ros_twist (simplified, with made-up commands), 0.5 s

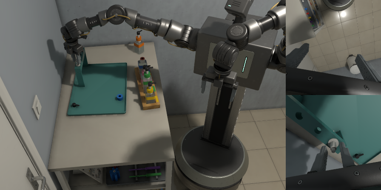R 294 -850 193, 0 0 -100, 14 99 0, 29. L 458 23 412, 0 0 -100, 0 100 0, 110. Base. Camera 1364 156 1289, -62 -33 -71, -44 90 -4

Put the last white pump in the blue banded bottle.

right_twist: {linear: {x: 0.000, y: 0.000, z: -0.027}, angular: {x: 0.00, y: 0.00, z: 0.00}}
right_gripper: {position: 0.029}
left_twist: {linear: {x: 0.000, y: 0.000, z: 0.000}, angular: {x: 0.00, y: 0.00, z: 0.00}}
left_gripper: {position: 0.110}
cmd_vel: {linear: {x: 0.000, y: 0.000}, angular: {z: 0.000}}
